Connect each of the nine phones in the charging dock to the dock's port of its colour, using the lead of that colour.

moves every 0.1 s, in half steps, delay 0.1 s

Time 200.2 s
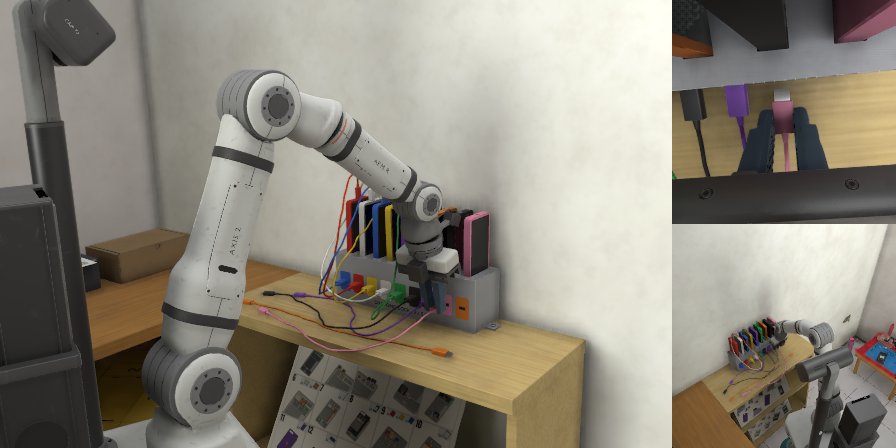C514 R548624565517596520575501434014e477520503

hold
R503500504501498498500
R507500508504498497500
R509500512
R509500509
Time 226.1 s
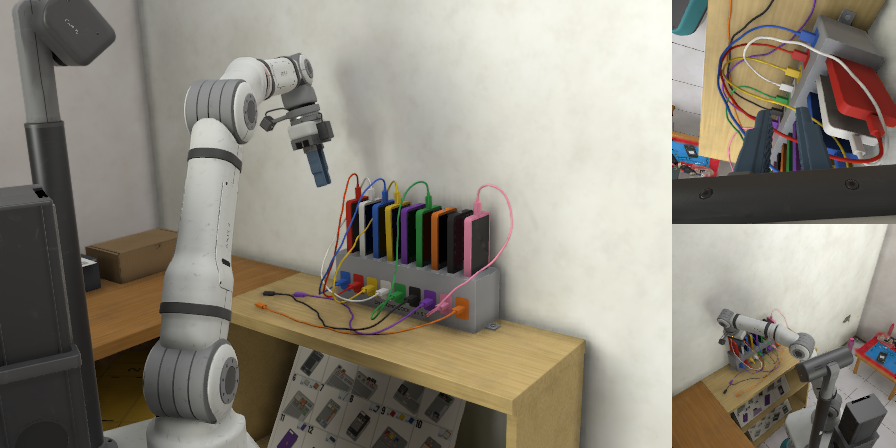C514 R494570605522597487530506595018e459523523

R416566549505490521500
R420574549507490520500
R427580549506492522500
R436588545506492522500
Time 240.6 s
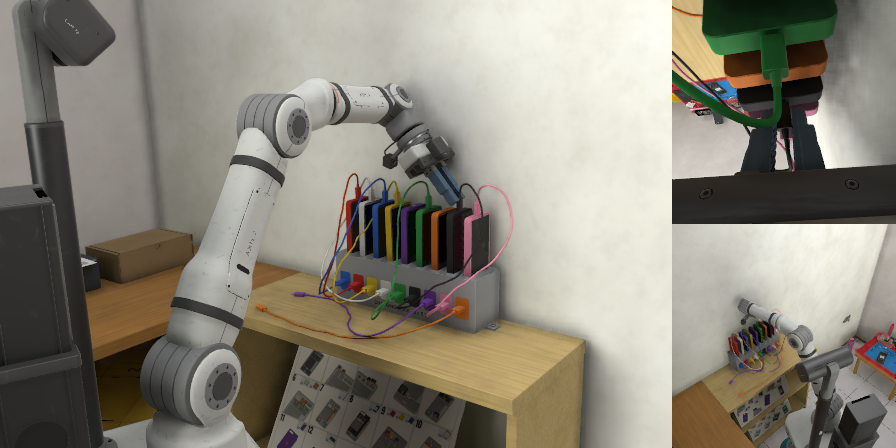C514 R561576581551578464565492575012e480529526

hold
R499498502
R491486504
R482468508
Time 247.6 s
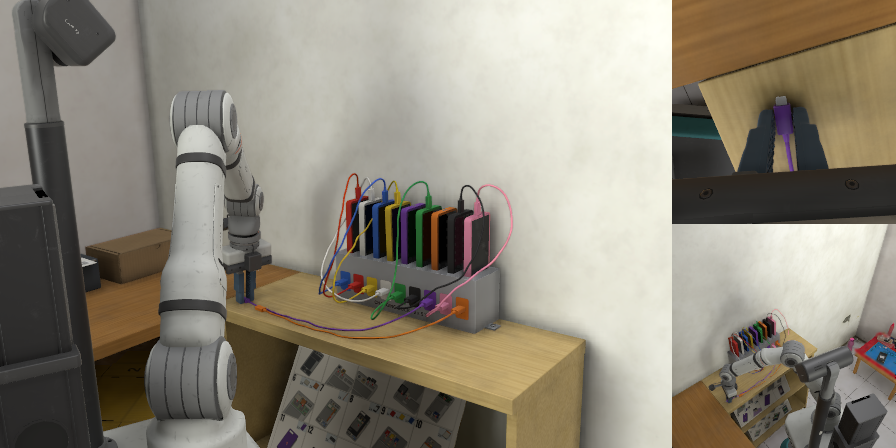C514 R450634616488598515579500562014e452526530

R500496500531500526500
R500496500529500523500
R502498501519500515500
R500498500
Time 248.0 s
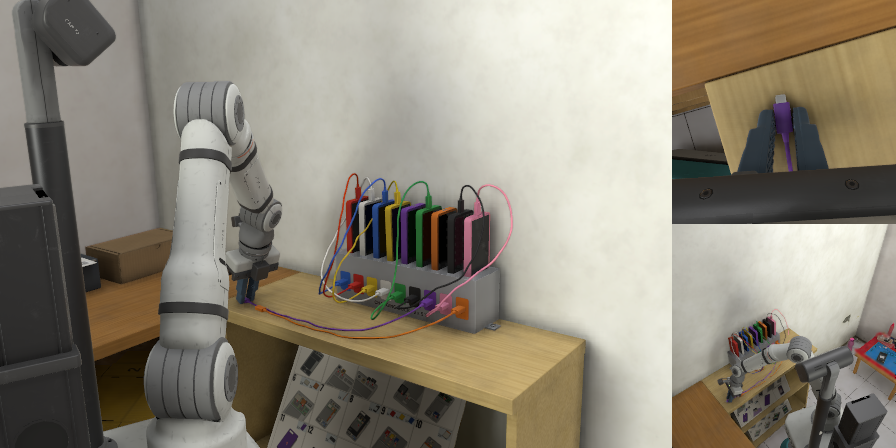C514 R450634616474590534579500561014e455524525

hold
R500498500500500500500
hold
R497500501506500506500
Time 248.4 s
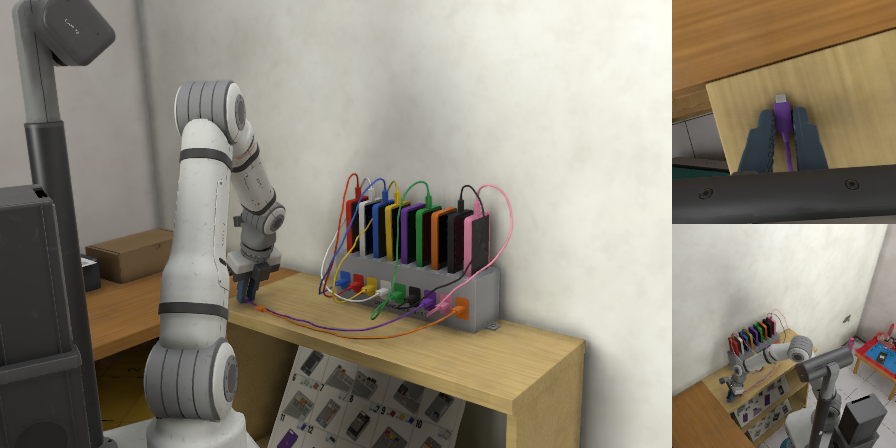C514 R450634616473590534579500561014e455523524

R497500501517500514500
R497498501529500523500
R500496500532500525500
R499498502531500526500
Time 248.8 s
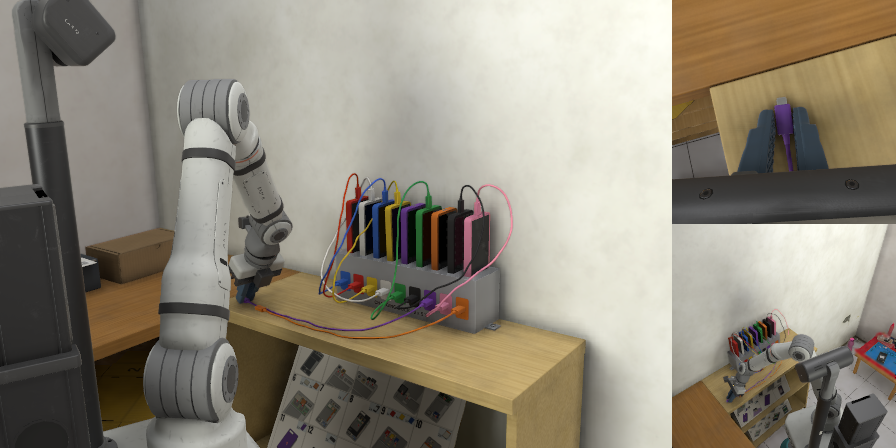C514 R449633616462579548579501561014e458523523

R499500502531500526500
R501502503528500520500
hold
R499504502503500502485
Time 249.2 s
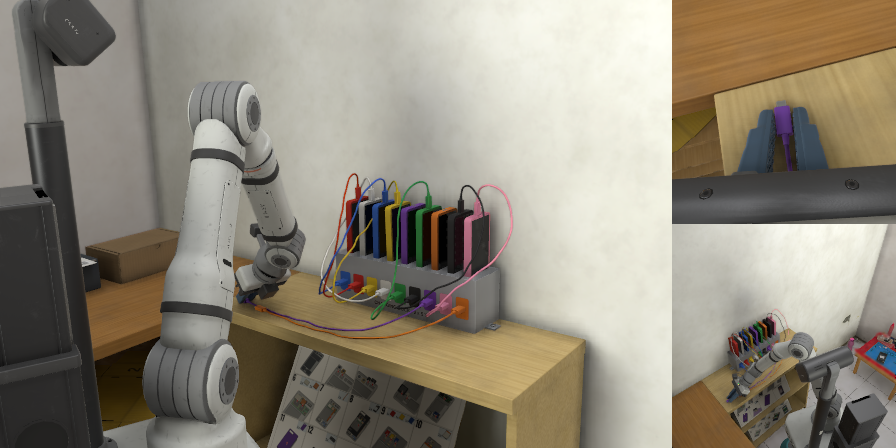C514 R449633617453564561579500561015e461524525

hold
hold
hold
hold
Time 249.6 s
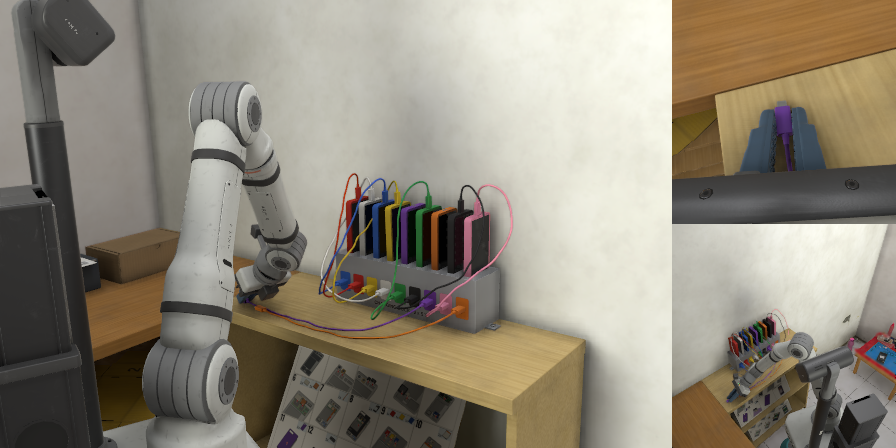C514 R449633616452564561579501561012e461524525

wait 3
R500488500
R498470492495502497500
R494452465487504491500
R492446436476506485500
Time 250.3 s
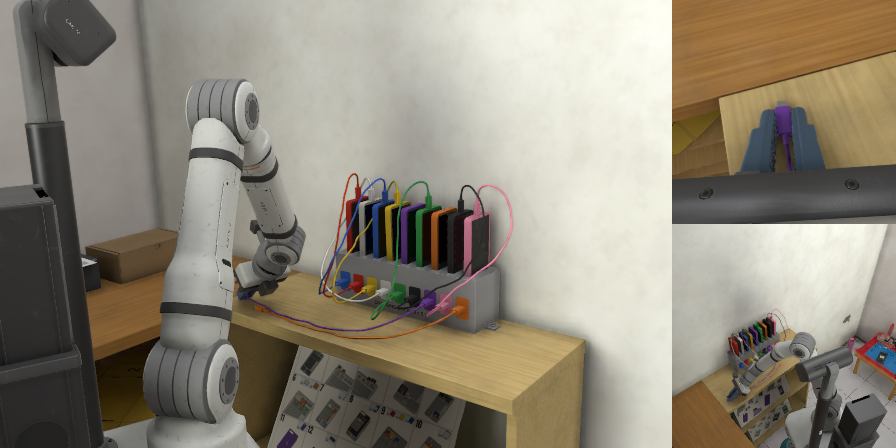C514 R449628614455567559580501560012e459521519

R495446417470504479500
R504448411467502477500
R511452406466500474500
R519454403467500473500
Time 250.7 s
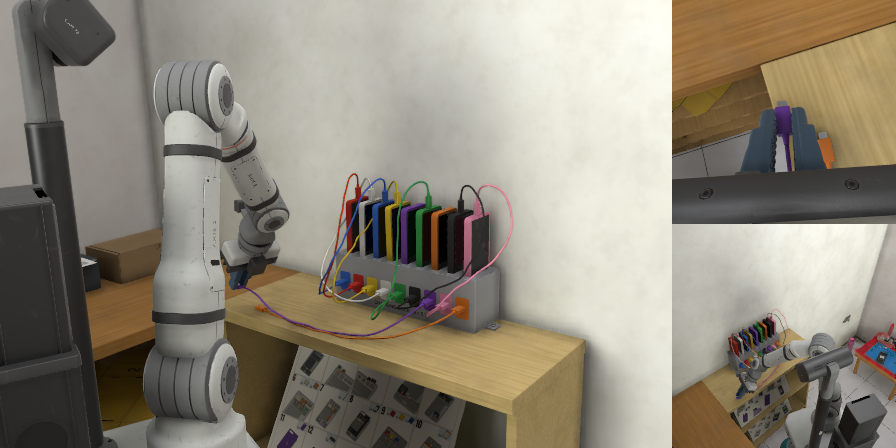C514 R449618597467584544581502559012e453515498

R526454403467498473500
R535456403465498472500
R543456405464498473500
R550456406464498473500
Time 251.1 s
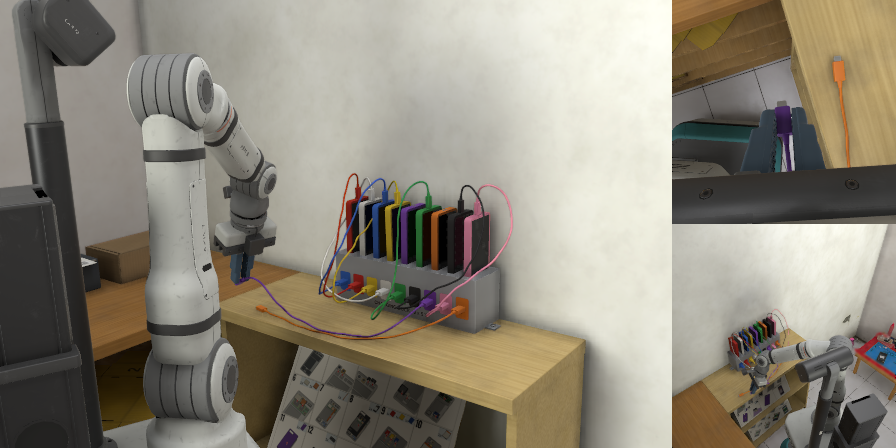C514 R454610580481595526581500559012e450513485

R558456408465496472500
R564456410465496472500
R573456414467496473500
R583454420467496473500
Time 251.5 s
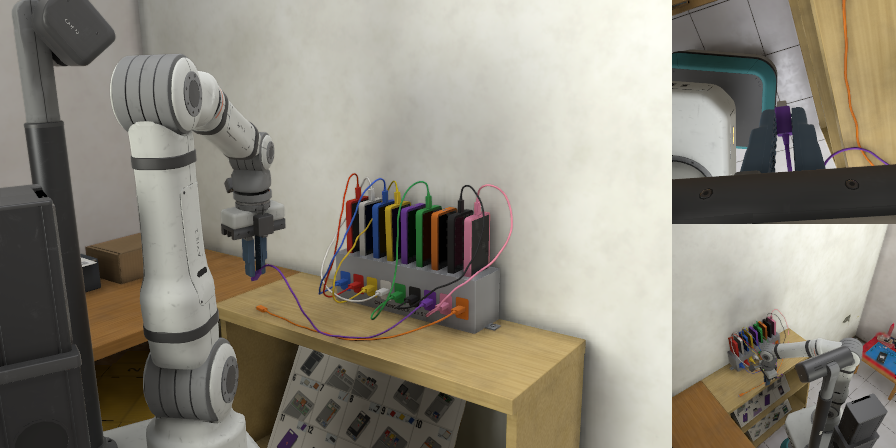C514 R467601560500600501579499562012e448513473

R594450426467496473500
R600450434465496472500
R609450448467494473500
R614450463469494474500
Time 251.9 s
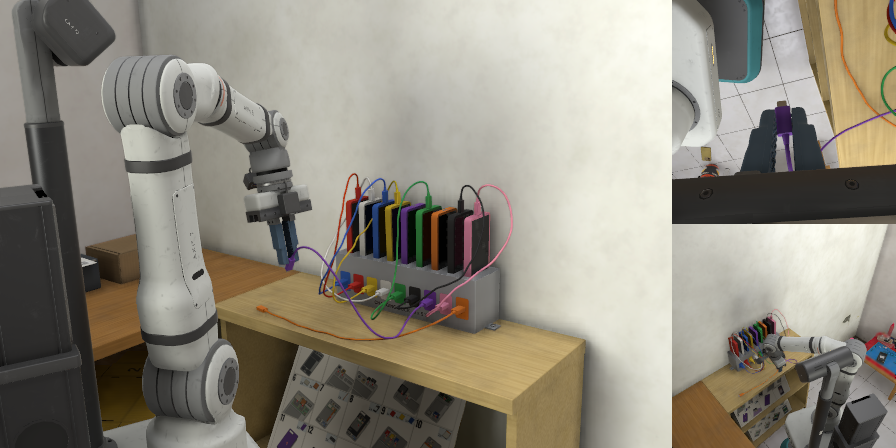C514 R483592548516597483577498564012e447513472

R618448481472494476500
R617448496474494477500
R614448517477494480500
R609450535478494481500
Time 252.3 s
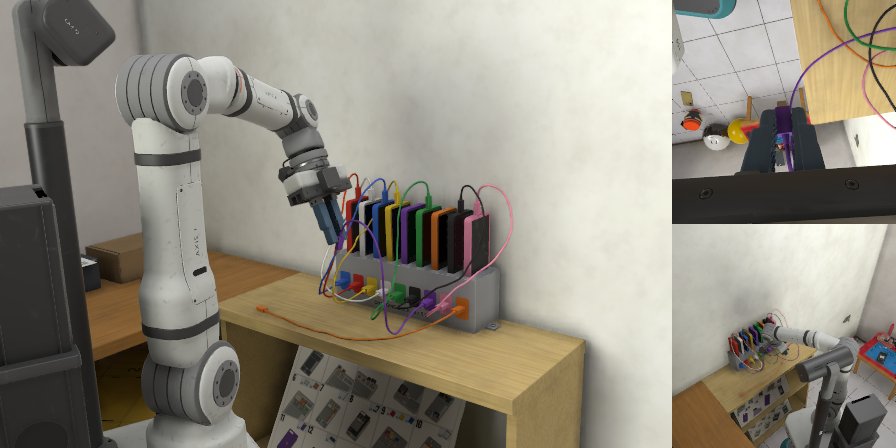C514 R508581545533588466574499568012e450513483

R602452554483494481500
R590454568486494483500
R580456583489494487500
R569460593492494489500
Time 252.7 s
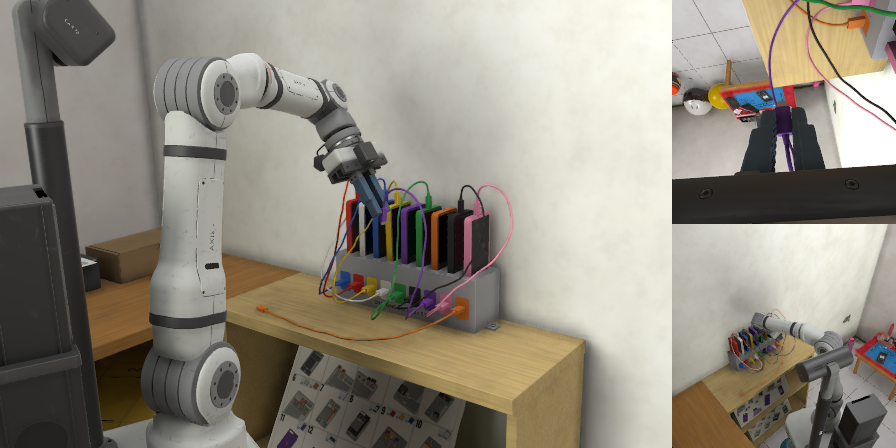C514 R526571558543580459571498570012e459516500

R558468601496494491500
R548474607499494490500
R540482614499492493500
R532492616501492494500
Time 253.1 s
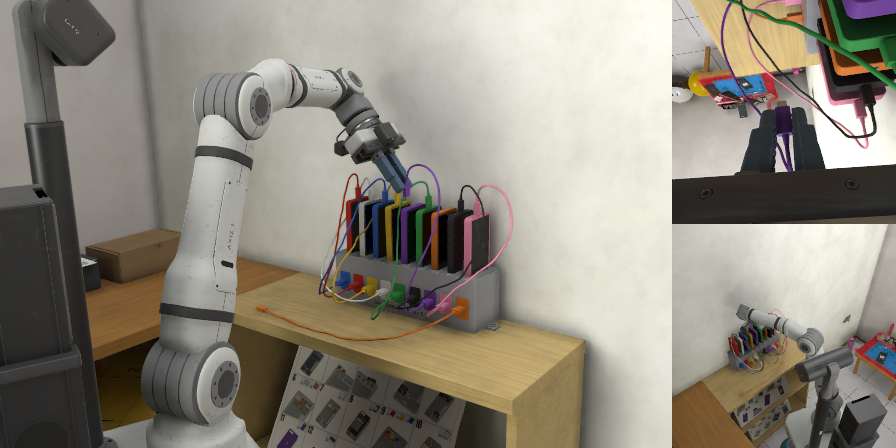C514 R536566576548577459569496573012e466520514

R524510605503492495500
R518526588505494496500
R513534560505494498500
R507532536505494498500
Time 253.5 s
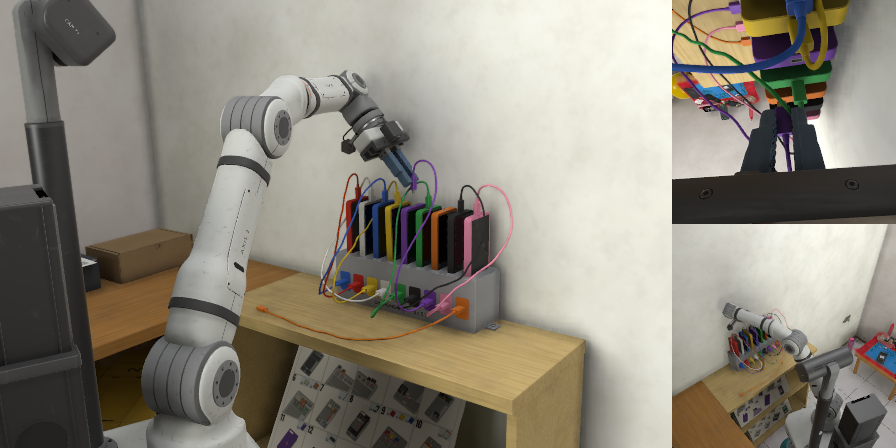C514 R541569596552577463565492576012e473532534

R503520515
hold
hold
hold
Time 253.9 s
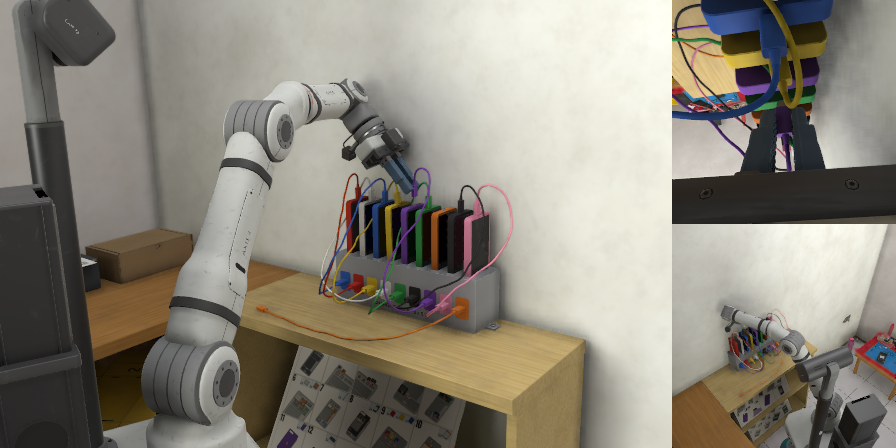C514 R541572598554577465563491577012e473532535

R500500500
hold
R500502500
R499506502
R498510503
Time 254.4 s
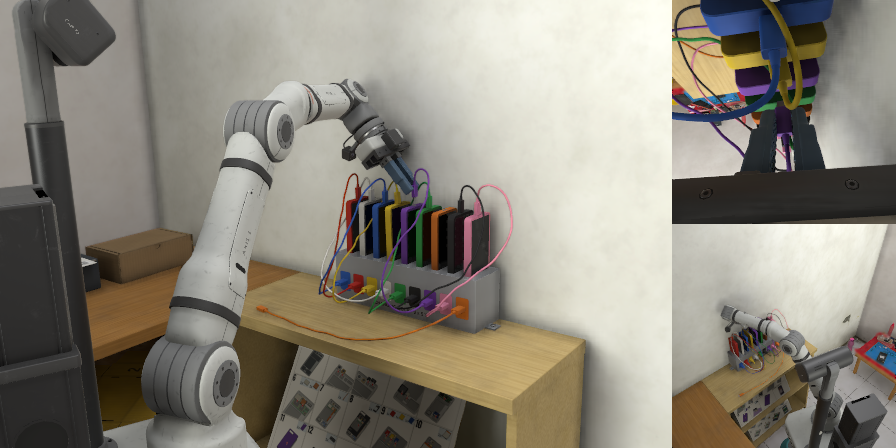C514 R541572599554577465563491577012e473532535

R498514503497502501500
R498514503
R499514502
R500512500
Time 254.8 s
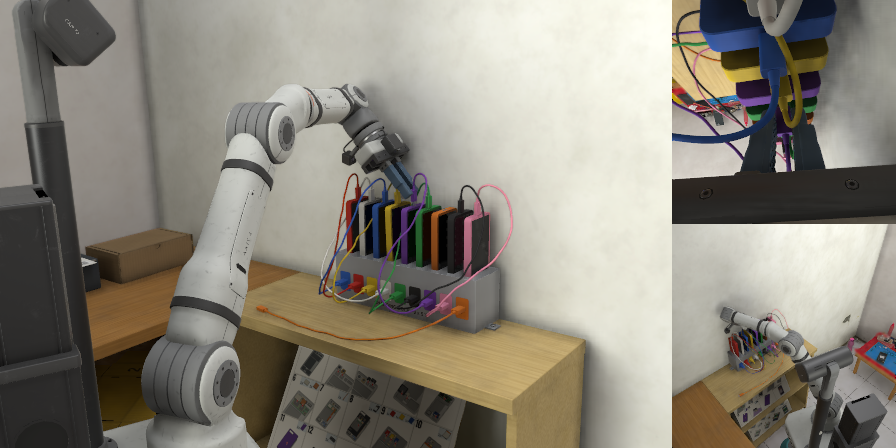C514 R541575599553577464564492576012e473533536

R499512497
R501514498497502501500
R501520498
R503522499498502503500
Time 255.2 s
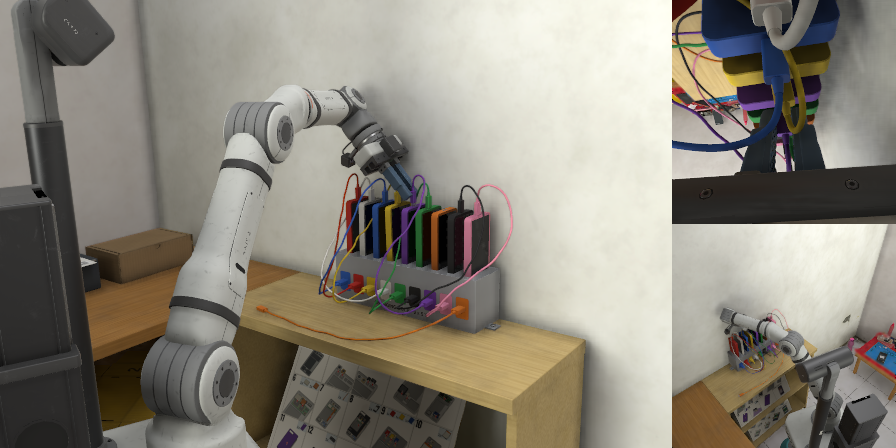C514 R541575599554575463564491576012e473533536

hold
hold
R500504500
R497490501
R499488502
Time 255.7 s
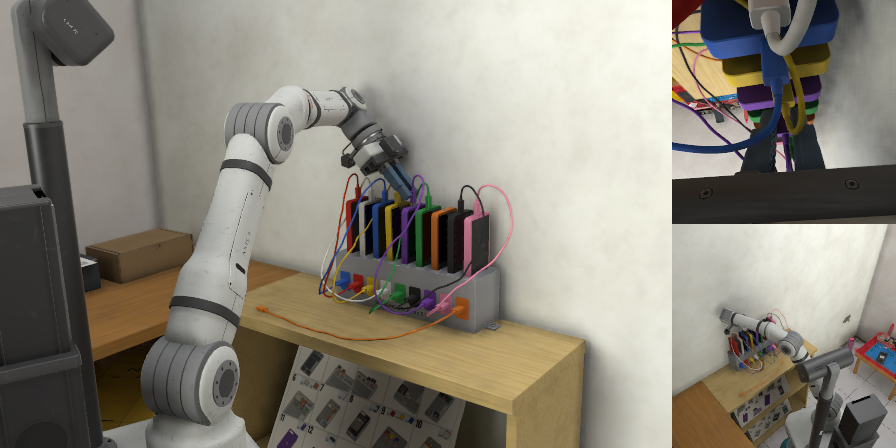C514 R541575599553576462564493576012e473534537

R498488499
hold
hold
hold
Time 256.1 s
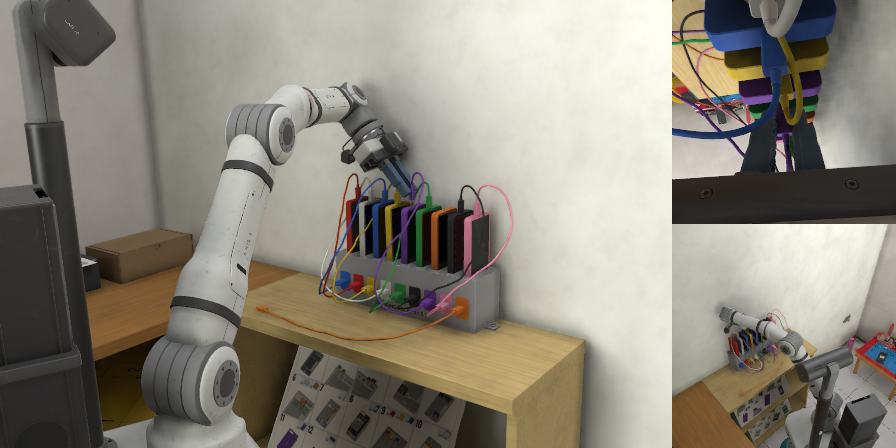C514 R540574599552576462565493576012e473534537

R500492500
R503486499501498498500
R506488497
R508496493503498499500
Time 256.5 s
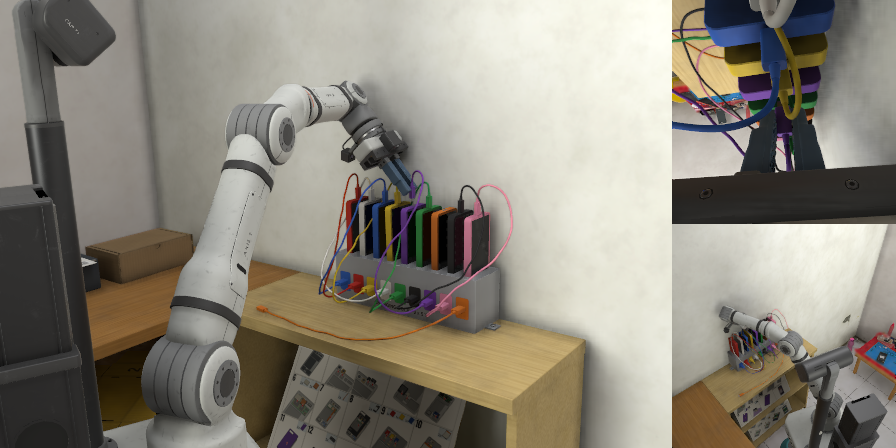C514 R540572599553576463564493576012e473534536

R506502494503498499500
R502500497
hold
hold
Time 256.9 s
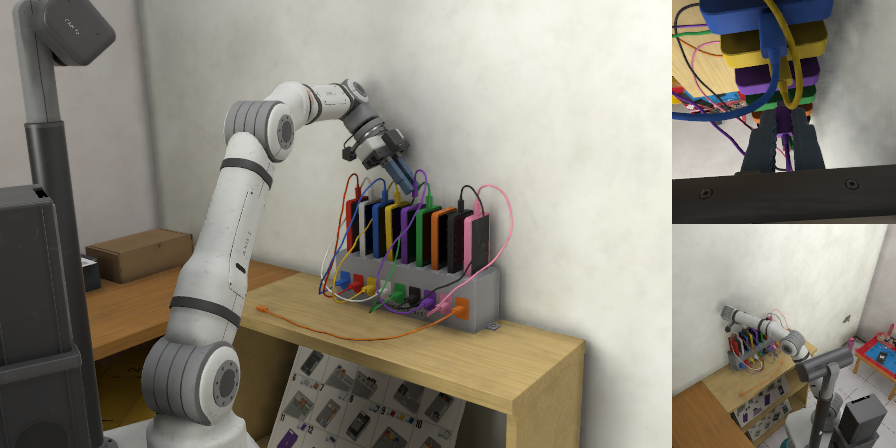C514 R542572598554577465563491577012e473532535

hold
hold
R499504502
R497510505
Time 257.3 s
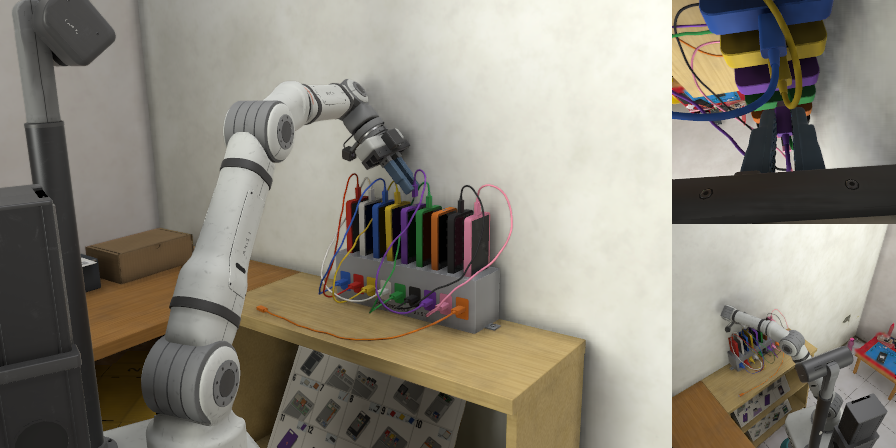C514 R542572598554577465563491577012e473532535

R495514504497500501500
R496514503
R499512502
R500512500
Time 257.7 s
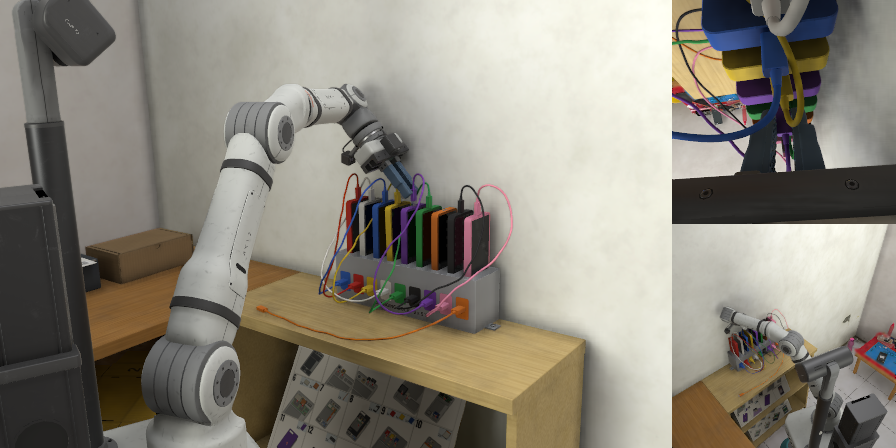C514 R541575599554576464563492577012e473533536

R500512500500502500500
R499512497499502502500
R500514500
R501516498
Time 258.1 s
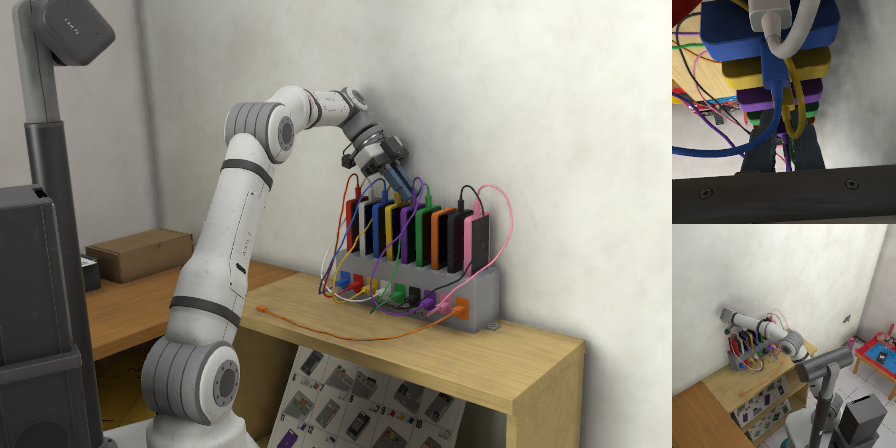C514 R541576599553576463564492576012e473533536

hold
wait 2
R500512500
R501514498
R503520499
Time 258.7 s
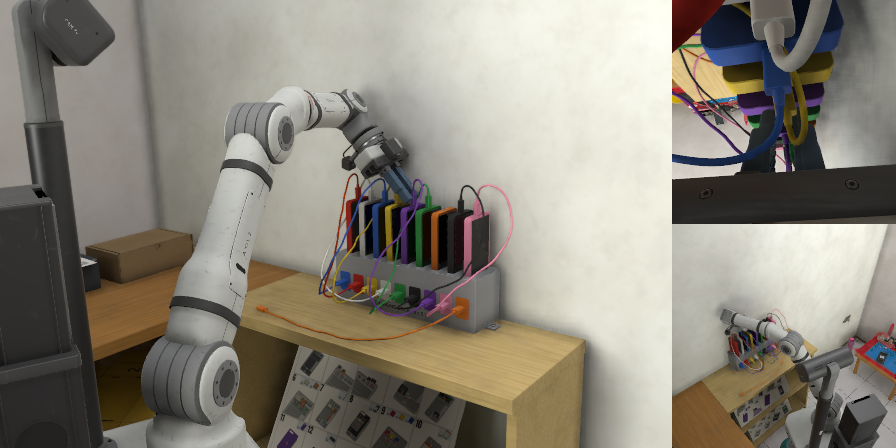C514 R541577599554576463564492577012e473533536

R503524499
R503524499500502504500
hold
R503518499
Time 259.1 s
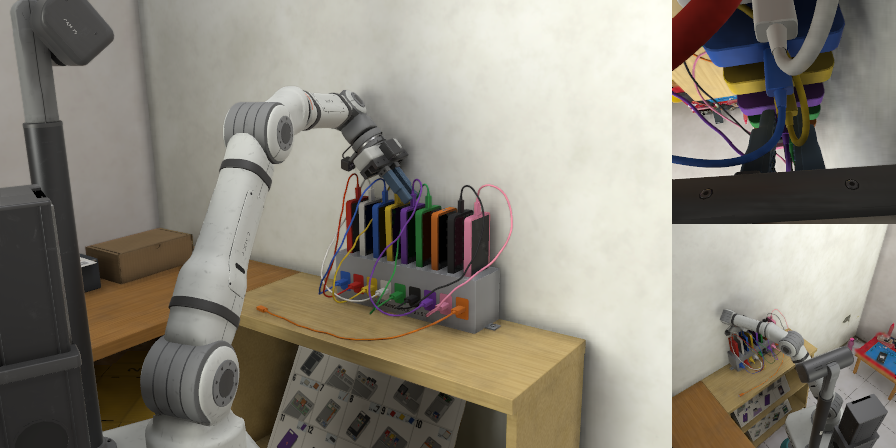C514 R541577599554575463564492576012e473533536

R502514501
R502510501
hold
hold
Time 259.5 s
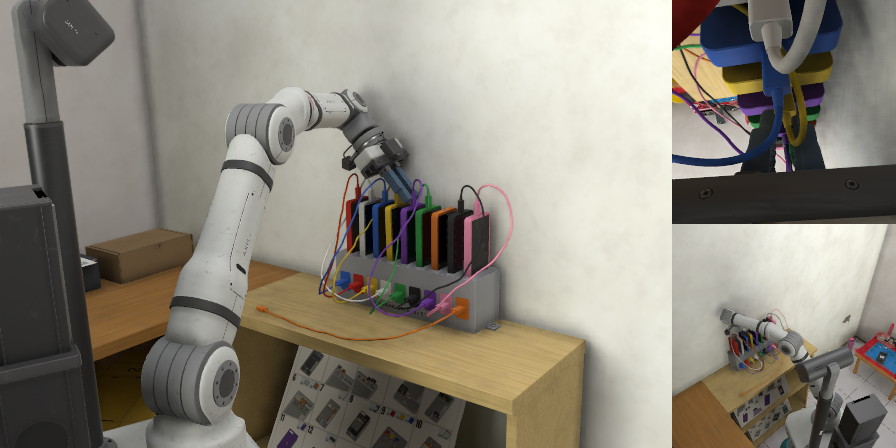C514 R541577599553576462564493576012e473534536

R500508500
R500504500
R497494501
R497488501
hold
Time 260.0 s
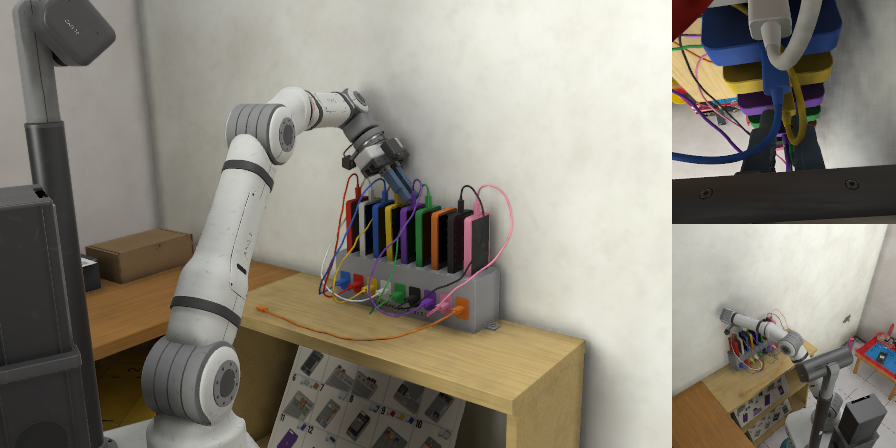C514 R541576599552577463565493576012e473534536

R500492500
hold
hold
hold
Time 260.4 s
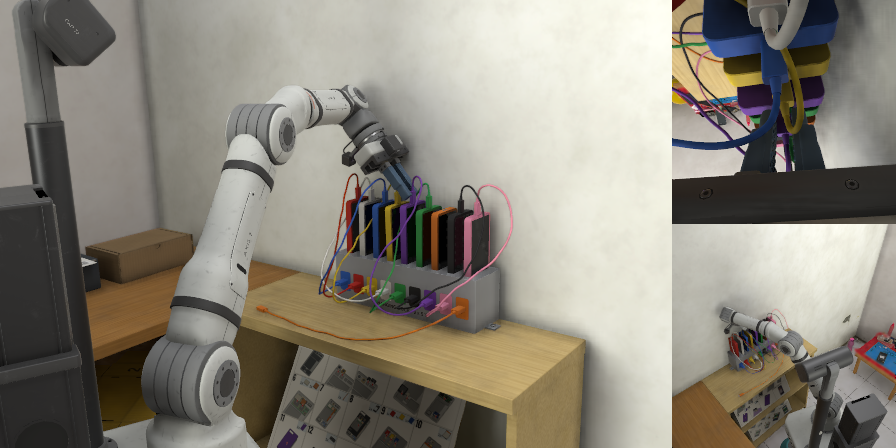C514 R541575599552577463565493576012e473534536

R501508498
R501514498500500500510
R503514499500500500507
hold
hold
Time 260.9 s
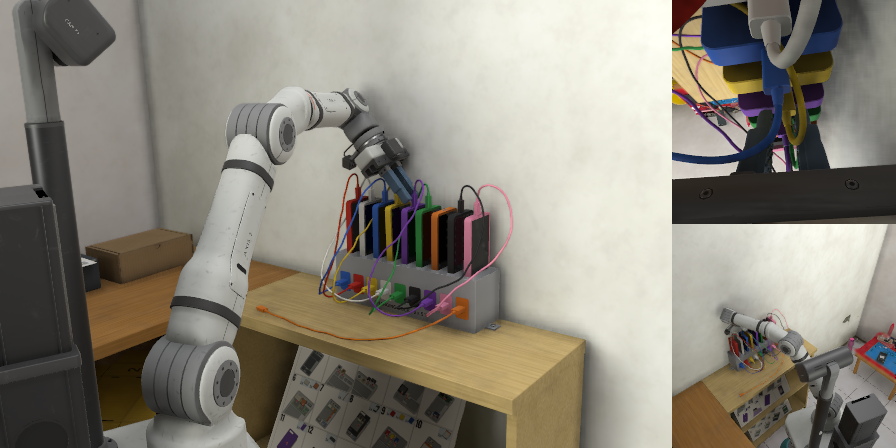C514 R541577599552577463565493576019e473534536

R498498499
R492486502
R482470508
R467446514
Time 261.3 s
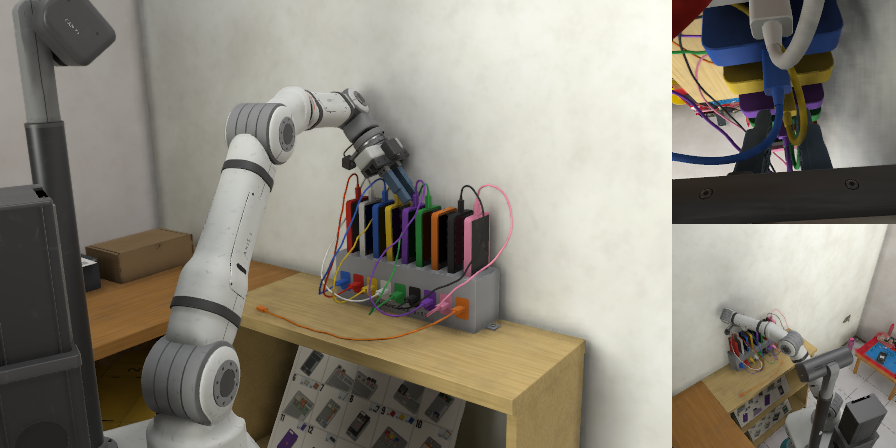C514 R540576599552577463565493576019e473533536

R453432515503500502500
R435436503513502509500
R421454486523504517500
R413478472528506524500
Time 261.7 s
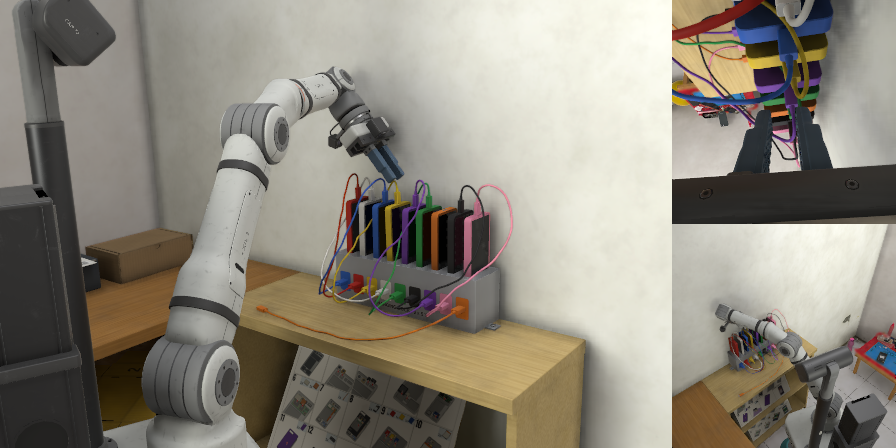C514 R532565602550579465565492576019e470533536

R409496470529504525500
R412512474530504528500
R413522475530504528500
R417532477530504528500
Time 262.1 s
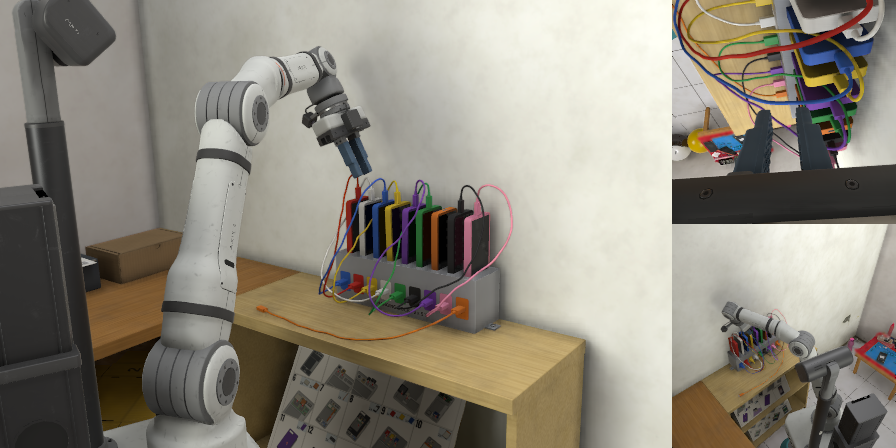C514 R514563596535592481569488572019e463523521

R419540478530504528500
R422546480529504530500
R425552483529504530500
R428558485529504530500
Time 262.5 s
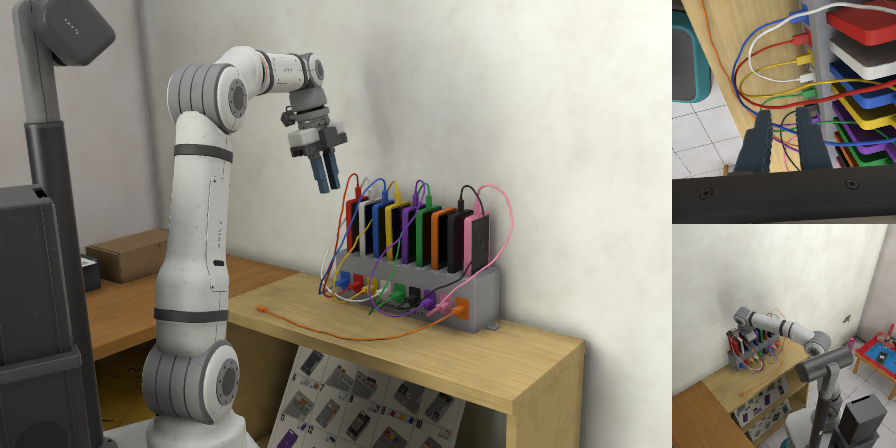C514 R496572592514599502574488566019e456516501

R429560488530502528500
R434562491530502528500
R437566495529502530500
R439570498529504530500
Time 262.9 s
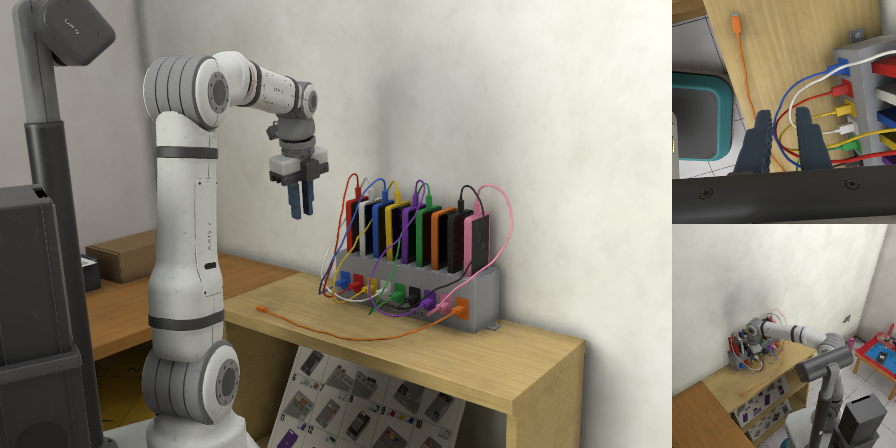C514 R482585590496597523577489562019e453514489

R440572501529504530500
R444572506529502530500
R448574512529502530500
R453576520529504530500
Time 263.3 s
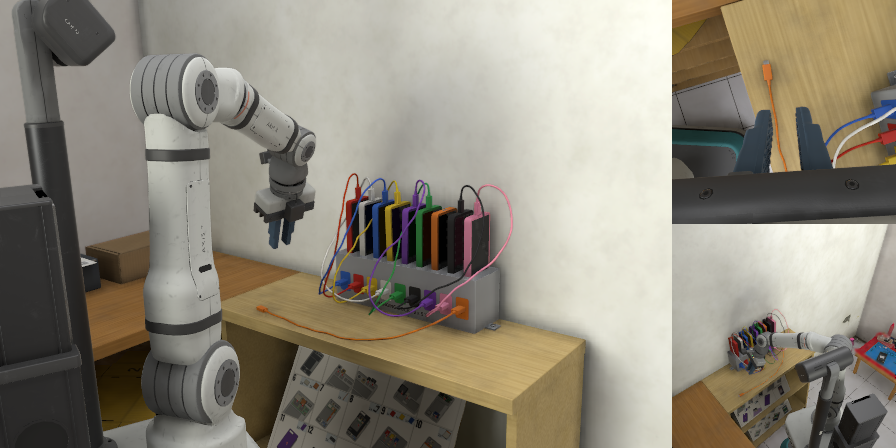C514 R470599590477588542581493559019e452513486

R456580526527504529500
R464582537527502529500
R471582544526502528500
R484564541521504521500
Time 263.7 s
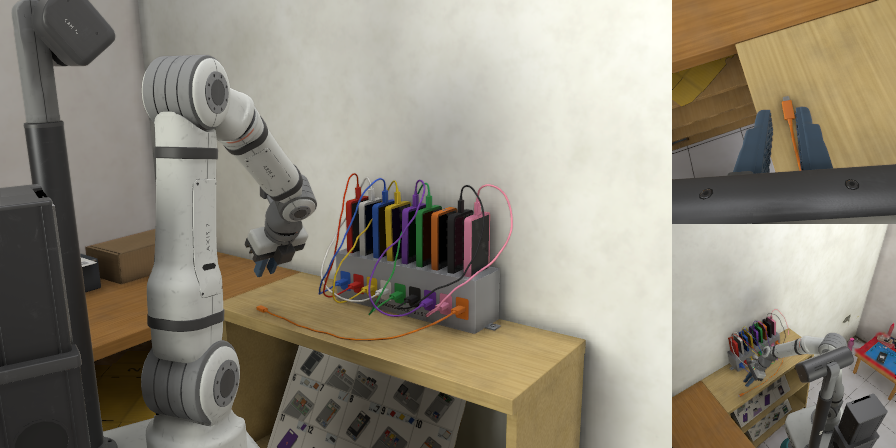C514 R462615596463572558583498556019e457515498

R492542530514502512500
R495520518
hold
hold
